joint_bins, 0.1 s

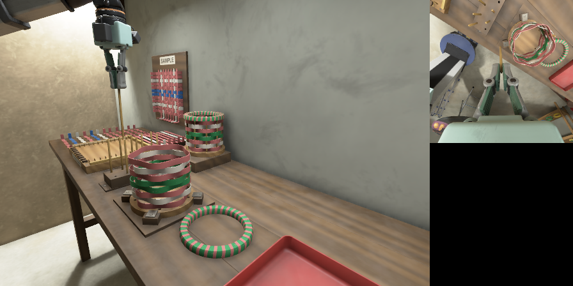R joints 30 109 89 89 0 -109 -66, 573 -299 317, 0 1 -100, 59 -81 -1, 5. Torso joints 649. Base. Camera 364 -893 327, 65 71 -28, 74 -67 0

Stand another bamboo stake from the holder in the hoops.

130 127 130 130 128 129 126 0 128 128 128 128
